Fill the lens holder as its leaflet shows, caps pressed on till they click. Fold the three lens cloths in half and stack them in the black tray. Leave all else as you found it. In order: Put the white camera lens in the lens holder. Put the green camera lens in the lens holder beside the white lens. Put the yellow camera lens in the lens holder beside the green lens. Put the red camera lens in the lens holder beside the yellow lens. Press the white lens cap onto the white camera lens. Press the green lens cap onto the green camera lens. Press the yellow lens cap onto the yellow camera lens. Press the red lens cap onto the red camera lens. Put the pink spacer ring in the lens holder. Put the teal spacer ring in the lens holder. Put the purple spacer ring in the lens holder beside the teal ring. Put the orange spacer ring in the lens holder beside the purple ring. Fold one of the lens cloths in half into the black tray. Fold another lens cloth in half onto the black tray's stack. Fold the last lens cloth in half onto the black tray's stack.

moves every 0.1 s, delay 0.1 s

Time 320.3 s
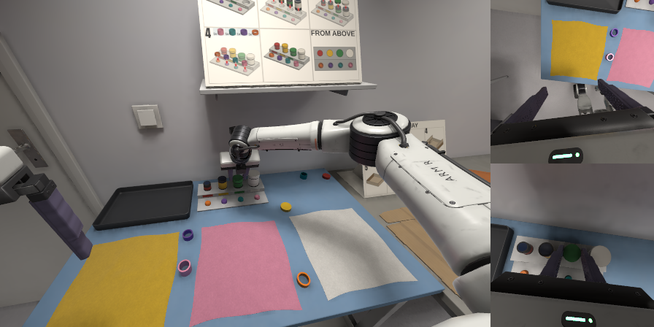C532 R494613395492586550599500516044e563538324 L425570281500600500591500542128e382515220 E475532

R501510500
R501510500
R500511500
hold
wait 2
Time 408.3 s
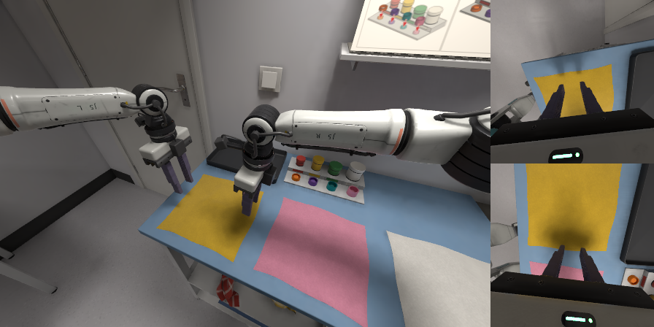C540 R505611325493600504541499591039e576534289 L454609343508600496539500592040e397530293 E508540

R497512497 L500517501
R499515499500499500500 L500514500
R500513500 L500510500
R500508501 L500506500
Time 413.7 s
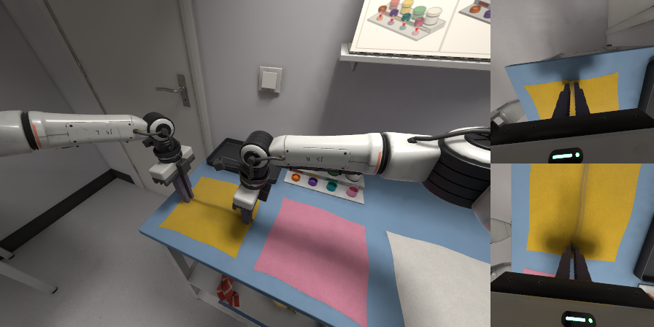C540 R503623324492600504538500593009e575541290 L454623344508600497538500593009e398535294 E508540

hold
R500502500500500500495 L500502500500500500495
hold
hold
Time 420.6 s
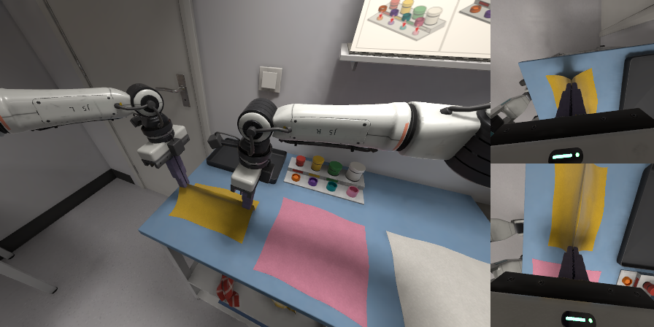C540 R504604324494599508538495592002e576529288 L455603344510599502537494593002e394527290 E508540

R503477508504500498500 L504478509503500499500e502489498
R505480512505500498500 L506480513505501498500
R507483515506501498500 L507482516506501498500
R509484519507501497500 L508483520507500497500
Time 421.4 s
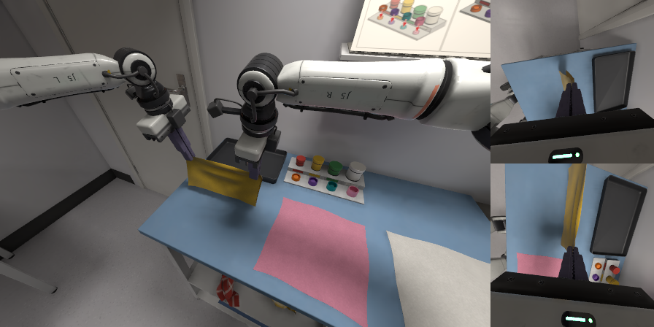C540 R510587339502596527537474589002e576520286 L461587359518596520538474589002e398523291 E508540

R513490529510501496500 L513490530510500496500
R513493530510501496500 L513493531510500496500e509499506
R513495531510500496500 L513495531510500496500
R513497531510500495500 L514498531510500496500
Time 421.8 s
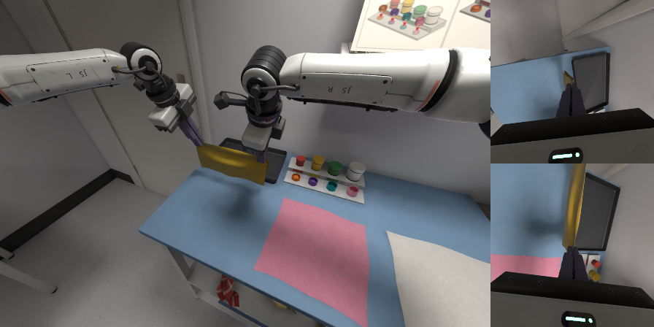C540 R515584350507592539537461585002e575519286 L466584371523592532536461585002e401523293 E508540

R513499531509500496500 L513500531510500496500
R513501531509500496500e497501501 L513501531510500496500
R514502531510500496500e497501501 L513501531509500496500
R513502531510500496500 L513501531509500496500
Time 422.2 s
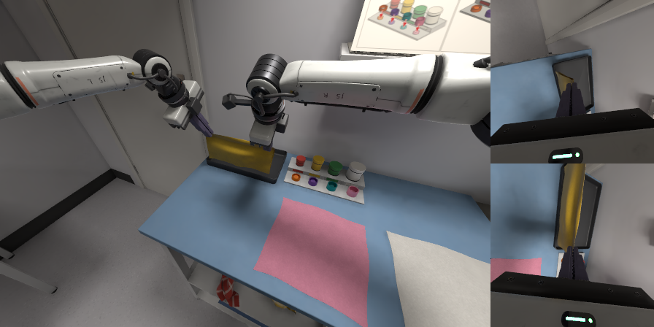C540 R522584365514584553533446577002e573520286 L473584386529584546533446577002e406527297 E508540

R513502531509500496500 L513502531510500496500
R513501531509500496500 L513501531510500496500
R513501530509500497500 L513501531509500496500
R513502529509500497500 L513502530509500496500
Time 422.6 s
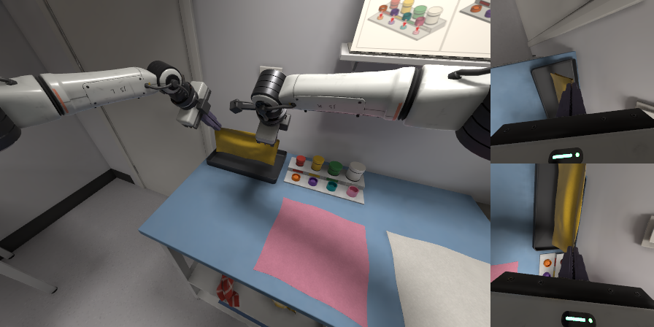C540 R527584379519575563530434569002e571523287 L479584400534575556530434569002e413531301 E508540

R512502528509500496500 L512502529509500496500
R511501525508500496500 L510501525508499497500
R509500521507499497500 L509500521507499498500
R507500517505499498500 L507500517506500498500
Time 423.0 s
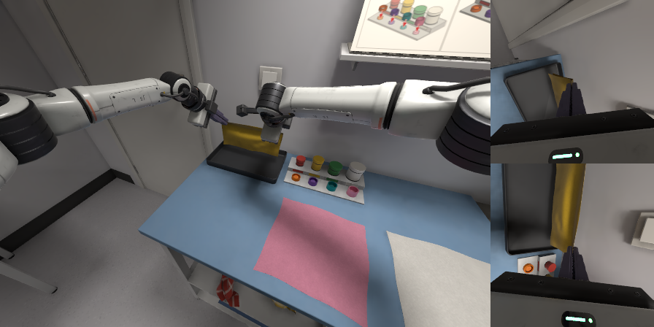C540 R532585389522567571527426562002e569526288 L483585410538567564527426562002e418535304 E508540

R506500513504500499500 L505500514505500498500
R504501509503500499500 L503501509
R502501505 L503500506502500499500
R501500502501500500500
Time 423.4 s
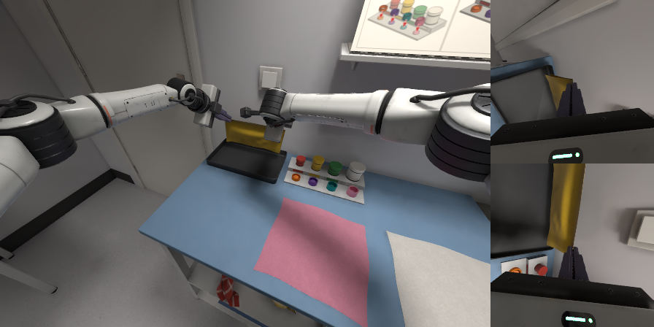C540 R535585396523562575524422557002e567529289 L486585417539562568525422557002e423539305 E508540

hold
hold
hold
hold
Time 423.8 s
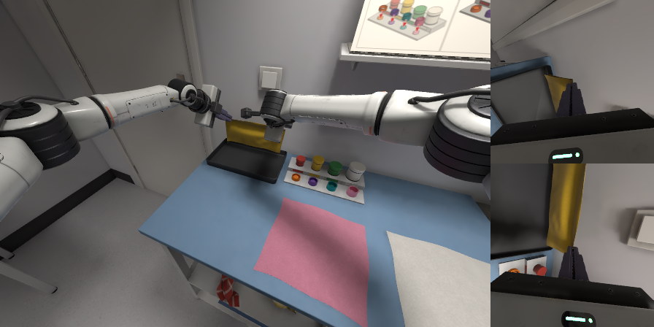C540 R535585396523562575524421557002e568529289 L486585417540561569524421556002e423539305 E508540

hold
hold
hold
hold
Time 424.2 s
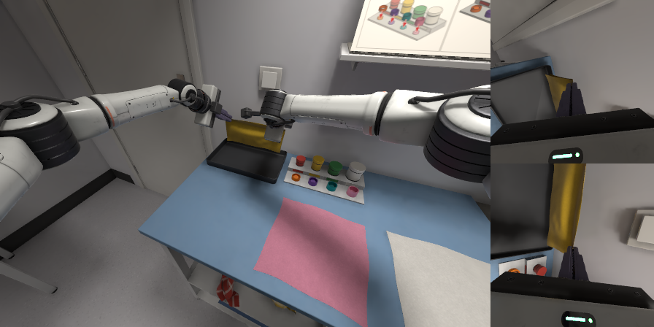C540 R535585396523562575524421557002e568529289 L486585417540561569524421556002e423539305 E508540

hold
hold
hold
R501503503 L501503502
R502506505 L502507504
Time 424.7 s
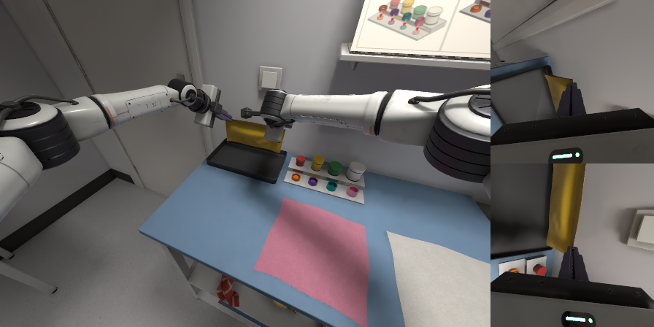C540 R535585396523562575524421557002e568529289 L486585417539561569524421556002e423539305 E508540

R503510506 L503510506
R503512507 L503510507
R502511505 L502511505
R501510501 L501511502
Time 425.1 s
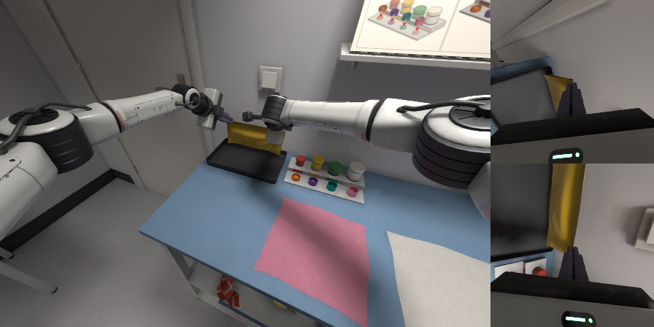C540 R536590399523562575524421557002e566532290 L487589420540561568524421556002e426542306 E508540

R499509497 L499508498
R498508495 L498508495
R497507493 L496508493499500501500
R496508491499500501500 L495509491498500501500
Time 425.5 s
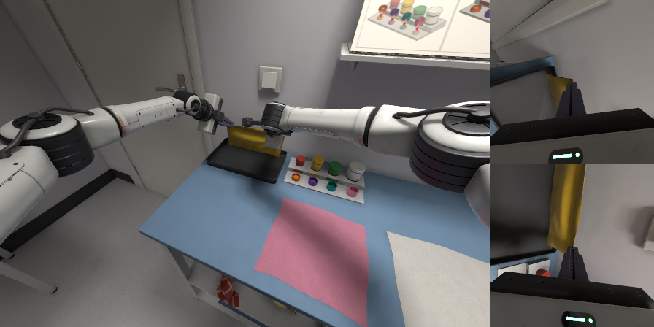C540 R536593397523561575524421557002e566534290 L487593418539561569524421556002e426544306 E508540

R496509489498500501500 L495509489498500501500
R495509489497500501500 L495509489498500501500
R495510489497500501500 L495510489498500501500
R495511488497501501500e500501500 L495511489497500501500e491495498
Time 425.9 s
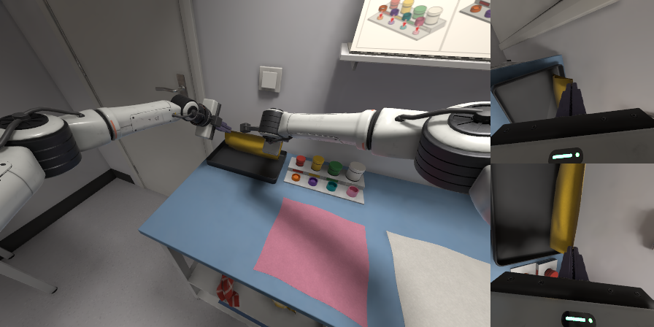C540 R533598392522564573526424559002e568534290 L484598413538564567526423559002e420543305 E508540

R495512488497501501500 L496511488497500501500
R495512489498500501500 L495511488497500501500
R495512489498500501500 L495513488497500501500
R496512489497500501500 L495513489497500501500
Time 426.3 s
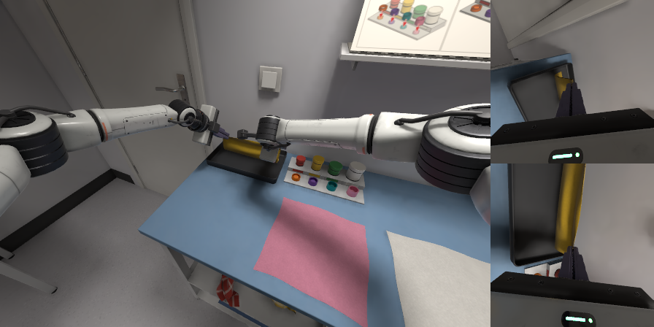C540 R531602388521567571527426561002e568534290 L483602409537567564527426562002e418541304 E508540

R496513489497500501500 L495512489498500501500
R496513489498500501500 L496513489498500501500
R495513489498500501500 L496513490498500501500
R495513490497500501500 L496513490497500501500
